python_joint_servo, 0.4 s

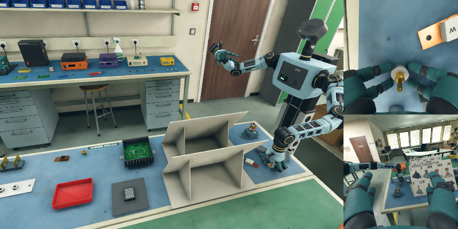R joints 46 41 -6 89 -58 83 -131, 519 -194 391, 14 99 -7, 98 -15 -13, 112, tips 19 -66 131, 19 66 131, -19 66 131, -19 -66 131. L joints 67 49 -76 61 -101 79 -69, 556 397 -8, 0 0 -100, 18 -98 0, 25, tips 19 20 109, 19 -21 109, -19 -21 109, -19 21 109. Torso joints 720. Base. Camera 1333 873 781, -32 -78 -55, -93 35 4
right.servo_j([0.805, 0.710, -0.110, 1.546, -1.005, 1.442, -2.278])
right.gripper.move(0.112)
right.move_thumb(0.019, -0.066, 0.131)
right.move_index(0.019, 0.066, 0.131)
right.move_middle(-0.019, 0.066, 0.131)
right.move_ring(-0.019, -0.066, 0.131)
left.servo_j([1.164, 0.859, -1.327, 1.057, -1.766, 1.378, -1.203])
left.gripper.move(0.025)
left.move_thumb(0.019, 0.020, 0.109)
left.move_index(0.019, -0.021, 0.109)
left.move_middle(-0.019, -0.021, 0.109)
left.move_ring(-0.019, 0.021, 0.109)
torso.move(0.720)
base.move(0.000, 0.000, 0.000)

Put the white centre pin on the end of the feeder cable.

right.servo_j([0.807, 0.710, -0.110, 1.546, -1.005, 1.441, -2.276])
left.servo_j([1.160, 0.857, -1.328, 1.054, -1.765, 1.374, -1.204])
left.gripper.move(0.005)
left.move_thumb(0.019, 0.010, 0.106)
left.move_index(0.019, -0.008, 0.104)
left.move_middle(-0.019, -0.009, 0.104)
left.move_ring(-0.019, 0.008, 0.104)
